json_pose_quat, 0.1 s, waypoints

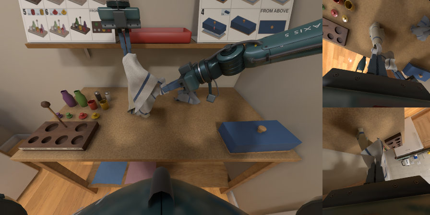R 460 -19 300, 27 78 -57, -93 36 5, 2. L 532 121 401, 0 0 -100, 22 -98 0, 3. Base. Head 0 41. Camera 113 0 511, 75 0 -66, 0 -100 0
{"right": {"position": [0.460, -0.019, 0.300], "rotation": [0.371, -0.491, 0.737, 0.281], "gripper": 0.002}, "left": {"position": [0.532, 0.121, 0.401], "rotation": [0.001, 0.994, 0.109, -0.002], "gripper": 0.003}, "base": [0.000, 0.000, 0.000], "head": [0.001, 0.722]}

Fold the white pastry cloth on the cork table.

{"right": {"position": [0.454, -0.029, 0.311], "rotation": [0.299, -0.567, 0.731, 0.232], "gripper": 0.000}, "left": {"position": [0.529, 0.137, 0.382], "rotation": [0.001, 0.997, 0.072, -0.002], "gripper": 0.000}, "head": [-0.004, 0.721]}
